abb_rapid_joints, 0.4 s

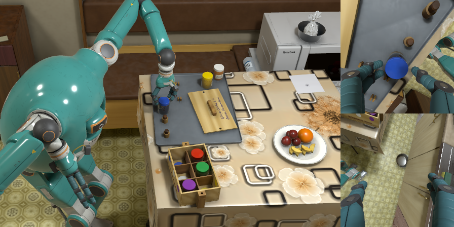R joints -18 89 92 137 113 -106 94, 286 -377 1083, 39 -1 -92, 62 -73 28, 126, tips 0 -75 146, 12 74 147, -12 74 147. L joints 76 113 -71 140 -89 63 -78, 306 354 831, -2 -3 -100, -60 -80 3, 60, tips 0 39 146, 12 -38 147, -12 -38 147. Torso joints 406. Base. Camera 770 -1122 2241, -20 69 -70, 95 31 3
T_ROB_R: MoveAbsJ [-18.4,88.8,92.1,137.3,113.3,-106.0,94.2], vmax, fine, tool0;
T_ROB_R: g_MoveTo 126.1;
T_ROB_R: Set_thumb [0.0,-74.9,145.6];
T_ROB_R: Set_index [11.5,73.6,146.7];
T_ROB_R: Set_middle [-11.5,73.6,146.7];
T_ROB_L: MoveAbsJ [75.7,113.2,-70.6,140.4,-88.8,63.3,-78.3], vmax, fine, tool0;
T_ROB_L: g_MoveTo 60.2;
T_ROB_L: Set_thumb [0.0,39.3,145.5];
T_ROB_L: Set_index [11.5,-38.3,146.6];
T_ROB_L: Set_middle [-11.5,-37.6,146.9];
Set_torso [405.6];
Set_base [0.0,0.0,0.0];

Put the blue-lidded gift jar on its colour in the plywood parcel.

T_ROB_L: MoveAbsJ [75.1,112.7,-70.9,140.2,-89.8,62.8,-77.9], vmax, fine, tool0;
T_ROB_L: g_MoveTo 52.2;
T_ROB_L: Set_thumb [0.0,34.8,145.5];
T_ROB_L: Set_index [11.5,-33.8,146.6];
T_ROB_L: Set_middle [-11.5,-33.1,146.9];
Set_base [-0.2,-0.1,0.0];
